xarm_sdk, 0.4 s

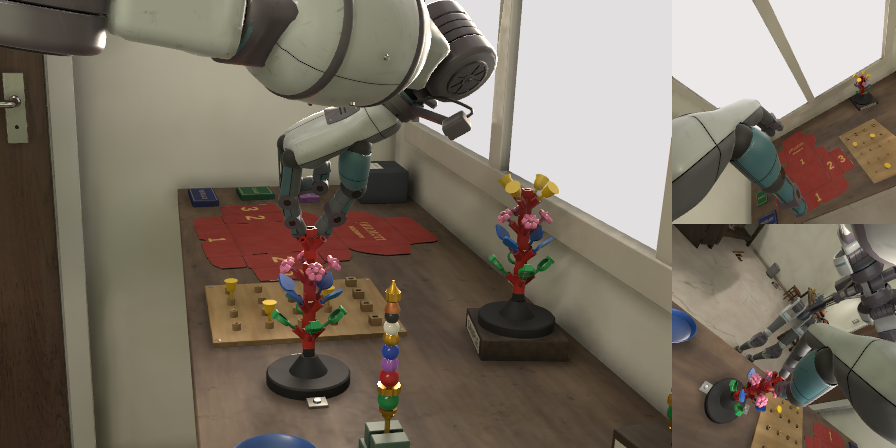R 682 -256 196, -7 33 -94, -99 9 11, 0, tips 22 44 153, 24 72 155, 9 55 79. L 611 251 537, 0 0 -100, -100 0 0, 119, tips 22 14 152, 30 -130 154, 6 -130 154. Camera 481 -1182 463, 23 93 -27, 97 -24 2
right.set_servo_cartesian([682.0, -255.7, 195.6, 173.5, 18.8, -97.5])
right.set_gripper_position(0)
right.move_thumb(21.6, 43.7, 152.9)
right.move_index(24.4, 71.7, 154.9)
right.move_middle(8.9, 55.2, 78.6)
left.set_servo_cartesian([610.7, 251.2, 537.1, -180.0, -0.1, -90.0])
left.set_gripper_position(850)
left.move_thumb(21.5, 13.6, 151.9)
left.move_index(29.9, -129.6, 153.6)
left.move_middle(5.8, -130.1, 154.5)

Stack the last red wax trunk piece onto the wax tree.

right.set_servo_cartesian([682.2, -255.7, 187.3, 173.6, 18.8, -97.5])
right.move_thumb(22.7, 53.9, 149.8)
right.move_index(25.9, 61.7, 151.8)
right.move_middle(8.9, 55.3, 78.6)
left.set_servo_cartesian([610.6, 251.0, 537.1, -180.0, -0.1, -90.0])
